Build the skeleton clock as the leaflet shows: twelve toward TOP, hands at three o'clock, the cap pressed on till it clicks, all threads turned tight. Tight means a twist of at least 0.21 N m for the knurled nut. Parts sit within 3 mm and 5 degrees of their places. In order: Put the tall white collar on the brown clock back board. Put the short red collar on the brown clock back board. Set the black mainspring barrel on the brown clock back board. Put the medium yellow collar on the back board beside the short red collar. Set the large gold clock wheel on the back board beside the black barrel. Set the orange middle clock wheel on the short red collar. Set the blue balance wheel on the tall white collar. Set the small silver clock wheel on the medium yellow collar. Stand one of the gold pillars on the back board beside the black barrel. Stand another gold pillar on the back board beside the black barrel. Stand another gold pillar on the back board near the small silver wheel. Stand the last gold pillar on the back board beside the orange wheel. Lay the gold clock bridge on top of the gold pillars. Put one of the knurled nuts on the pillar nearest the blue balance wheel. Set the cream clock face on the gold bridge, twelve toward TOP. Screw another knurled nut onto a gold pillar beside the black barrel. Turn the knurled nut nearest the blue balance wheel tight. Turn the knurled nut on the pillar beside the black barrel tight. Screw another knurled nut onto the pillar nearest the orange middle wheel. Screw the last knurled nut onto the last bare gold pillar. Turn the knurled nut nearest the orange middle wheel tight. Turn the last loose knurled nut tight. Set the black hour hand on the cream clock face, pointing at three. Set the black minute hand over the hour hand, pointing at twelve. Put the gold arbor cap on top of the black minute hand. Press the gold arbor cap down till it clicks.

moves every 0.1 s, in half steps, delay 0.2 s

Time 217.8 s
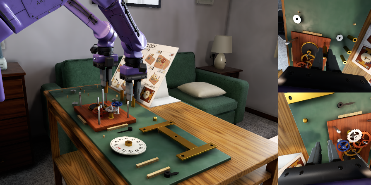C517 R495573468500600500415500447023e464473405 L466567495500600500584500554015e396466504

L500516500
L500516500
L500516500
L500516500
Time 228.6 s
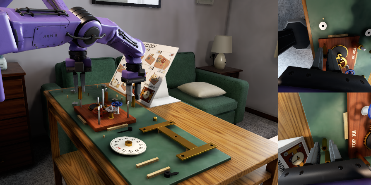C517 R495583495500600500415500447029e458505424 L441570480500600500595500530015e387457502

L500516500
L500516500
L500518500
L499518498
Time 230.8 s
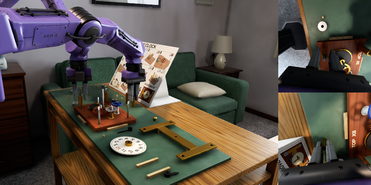C517 R495583495500600500415500447015e458505424 L441579479500600500595500530028e392460501

R497430460 L505432504
R491424428 L522430512500496500500
R487428398 L548442525500492500500
R484436378 L573466539500488500500
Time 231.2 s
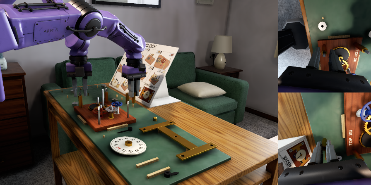C517 R495575492501600500415500447015e461492418 L442571480500600500595500530028e386456502

R483442369 L590488548500486500500
R482450371 L596504554500486500500e543544513
R481458378 L597510555500484500500e548550510
R485474394 L597512555500484500500e551556506
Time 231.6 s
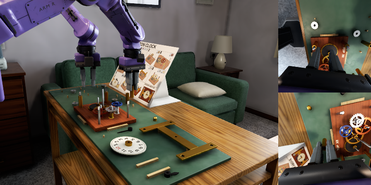C517 R493564473501600501415501447015e465471401 L453565486500600500593500536028e390460504

R489492420e493456439 L597514555502484499500e552558501
R494504448 L597522555502486499500
L595534555502486499500
L588544552502486499500
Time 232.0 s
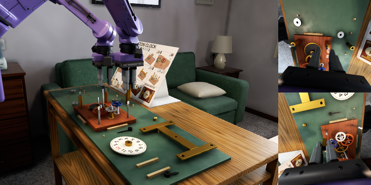C517 R491559457500600500415501447015e464463389 L469566495499600500590501544028e399471505

L579548545502486499500
L565544537501490497500
L550536528501492497500
L535526519
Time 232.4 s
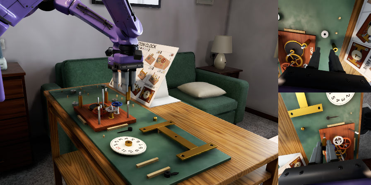C517 R491560455500600500415500447015e464462388 L481571503499600500586501550028e406481504

L518516510
hold
hold
hold
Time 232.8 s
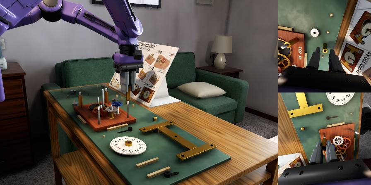C517 R491560455500600500415500447015e464462388 L488576506500600500585500553028e411490502

hold
R500504500 L500506500500498500500
R500508500 L499512498
R500510500 L499516498
R500512500 L499516498
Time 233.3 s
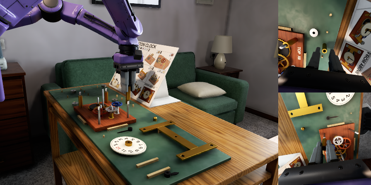C517 R491560455500600500415500447015e464463388 L488576507500600500584500554028e411490502

R500510500 L500516500
R499510498 L500516500
R499510498 L500516500
R499510498 L500514500
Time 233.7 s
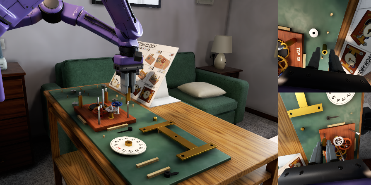C517 R491561455500600500415500447015e465463389 L488579506500600500584500554028e411492502

R500512500 L500514500
R500514500 L500514500
R500514500 L500516500
R498514501500496500500 L500516500
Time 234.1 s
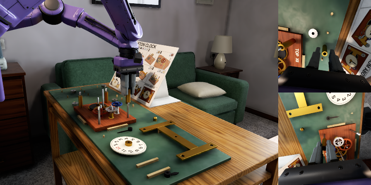C517 R491563455500600500415500447015e465464389 L488581506500600500584500554028e412493502

R498510501500484500500
R497506502500470500500
R497504499500458500500
R498504497500458500500
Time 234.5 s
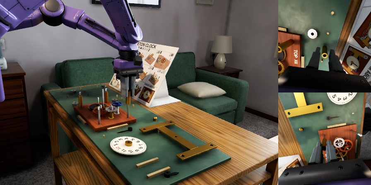C517 R491565455500600500418500443015e466465389 L488583506500600500584500554028e412494502

R501504497501482502500
R503504498501512502500
R504504500500536500500
R504506502500544500500
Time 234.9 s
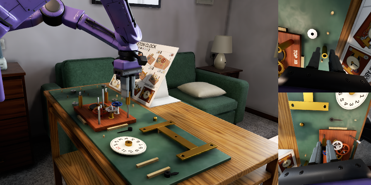C517 R491565455500600500429500429015e467466388 L488583506500600500584500554028e412494502

R502506503500534500500
R498504501
R498508501
R498512501
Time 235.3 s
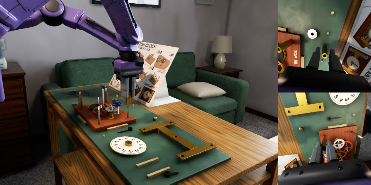C517 R491565455499600500416499446015e467465389 L488583506500600500584500554028e412494502

R500516500
R500516500
R500516500
R500516500
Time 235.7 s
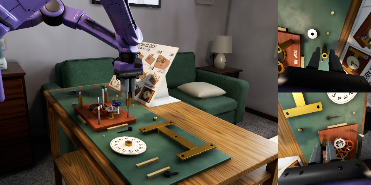C517 R491567455500600500415500447015e467466390 L488583506500600500584500554028e412494502

R500516500
R500516500
R498516501
R498516501e495498508
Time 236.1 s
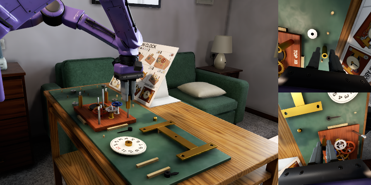C517 R491569455500600500415500447015e468467391 L488583506500600500584500554028e412494502

R498516501
R500516500
R500516500
R500516500
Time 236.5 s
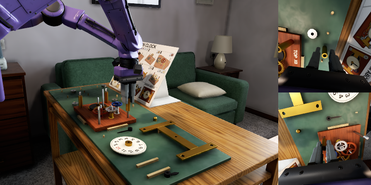C517 R491572455500600500415500447015e467468392 L488583506500600500584500554028e412494502

R500516500
R500516500
R500516500
R500516500
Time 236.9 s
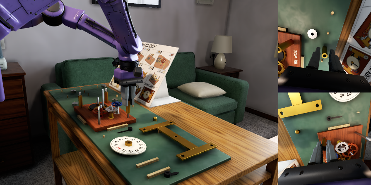C517 R491574455499600500415500447015e468469393 L488583506500600500584500554028e412494502

R500516500
R500516500
R498516501
R498516501
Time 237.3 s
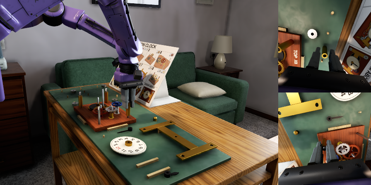C517 R491576455500600500415500447015e468470393 L488583506500600500584500554028e412494502

R500512500
R500508500
hold
hold
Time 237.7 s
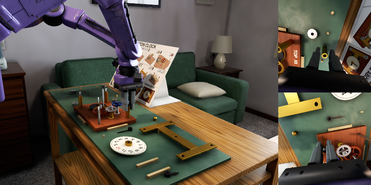C517 R491578455500600500415500447015e469471394 L488583506500600500584500554028e412494502

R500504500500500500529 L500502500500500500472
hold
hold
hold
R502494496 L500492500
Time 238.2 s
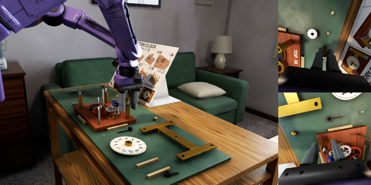C517 R491579455500600500415500447044e469471394 L488583506500600500584500554015e412494502

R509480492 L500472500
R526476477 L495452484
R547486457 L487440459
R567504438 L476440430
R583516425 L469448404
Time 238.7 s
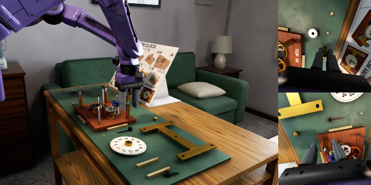C517 R493576453500600500415500447044e470470391 L488578505500600500584500554016e411489502

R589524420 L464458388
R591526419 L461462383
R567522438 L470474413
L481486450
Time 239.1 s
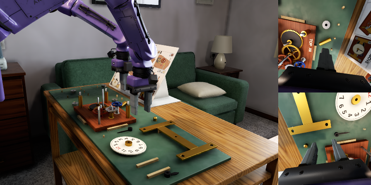C517 R506578441499600500415499447044e475474382 L483569490501600500584499554000e408477496

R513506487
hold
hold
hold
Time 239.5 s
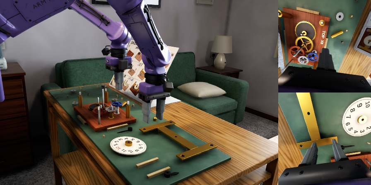C517 R513580435499600500415500447044e476475380 L480566481500600500584500554000e407473494

L500502500500502500526
L502502508496512498500
L504502518490524495500
L508502533483542492500
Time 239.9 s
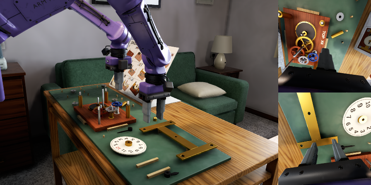C517 R513580435500600500415500447044e476475380 L480567482500600500585500553025e407474494

L509502541479556492500
L513502548474566492500
L515502554470572493500
L516504556467576497500
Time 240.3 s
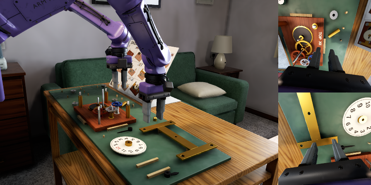C517 R513580435500600500415500447044e476475380 L482566486503600491595500532026e405478505

L517506558467576499500
L515520554471572502500
L513540548473564502500
L507568531480546503500
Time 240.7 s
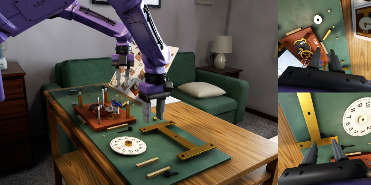C517 R513580435500600500415500447044e476475380 L484567496496596473600501490026e407493511

L502586518
L499584506
L499568503
L500542500
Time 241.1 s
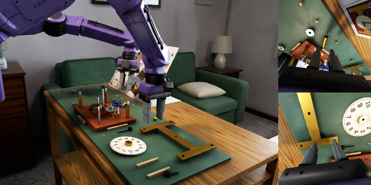C517 R513580435500600500415500447044e476475380 L485577501487592464594500466026e412509506

hold
hold
hold
hold
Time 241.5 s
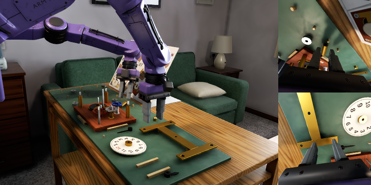C517 R513580435500600500415500447044e476475380 L485584501487593464594500466026e413512505

hold
L502504499
L502508499
L501512497
L499514498
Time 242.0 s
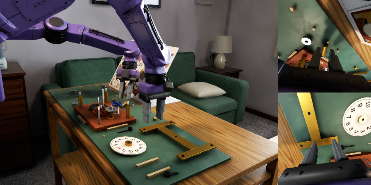C517 R513580435500600500415500447044e476475380 L485584501487593465594500466026e413513505

L498514497
L498516497
L500516496502500499500
L500516496
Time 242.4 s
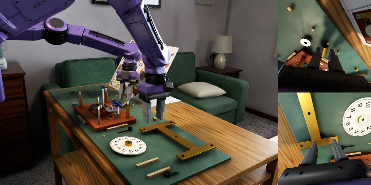C517 R513580435500600500415500447044e476475380 L485586500487593465594500466026e413513505

L500516496
L498514497
L498514497
hold
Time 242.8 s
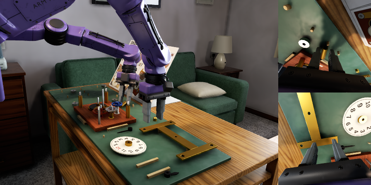C517 R513580435500600500415500447044e476475380 L485588500488593465594500466026e413514505

hold
L502504499
hold
hold
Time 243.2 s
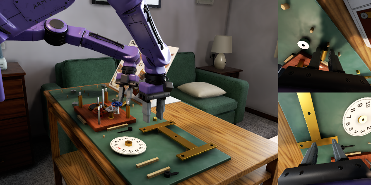C517 R513580435500600500415500447044e476475380 L485589499488593465594500466026e413514505

hold
L500502500500500500474
hold
hold
hold
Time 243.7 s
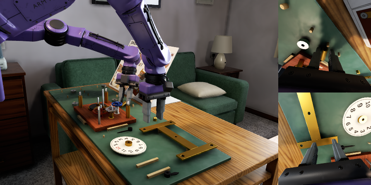C517 R513580435500600500415500447044e476475380 L485589499488593465594500466014e413514505

L500492500
L500474500
L498448501
L497422502503500498500
L494420509511504495500
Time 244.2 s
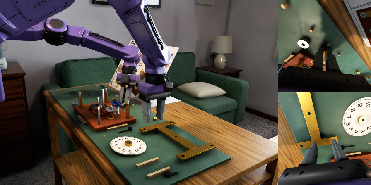C517 R513580435500600500415500447044e476475380 L485587499488593465594500466014e412512506

L484440517527510490500e470412535
L476468526540514485500e463408535
L472488531547518481500e457406529
L469496533549520477500
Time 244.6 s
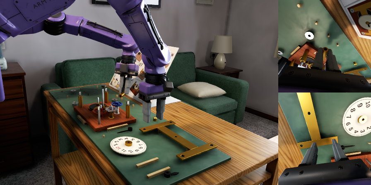C517 R513580435500600500415500447044e476475380 L484576500489595471593499464014e410502509

L469500533550520474500
L469500533549520472500
L469502533549518472500
L470502535549518472500
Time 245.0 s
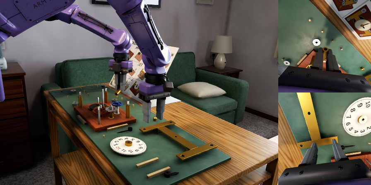C517 R513580435499600500415500447044e476475380 L479575506502600502588499453014e401484513

L472502534548518471500
L472502534547520469500e484426447
L470500532546520467500e491432433
L469500533545520466500e500442423
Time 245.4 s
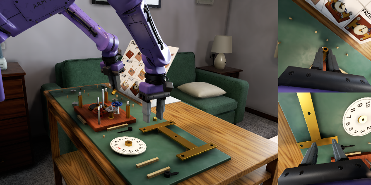C517 R513580435499600500415500447044e476475380 L474575512520594528583499445014e398471508

L467500534545520466500e505458429
L467502534544518464500e506480456
L469502533543520462500e505502492
L473502533541520460500
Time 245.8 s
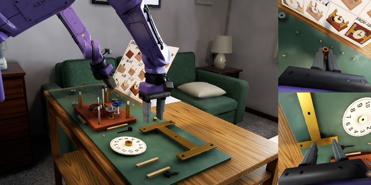C517 R513580435500600500415500447044e476475380 L469574518540578548576500436014e399464497

L475502532538520458500
L477508528534520460500
L480518521529516463500
L484532517523512472500
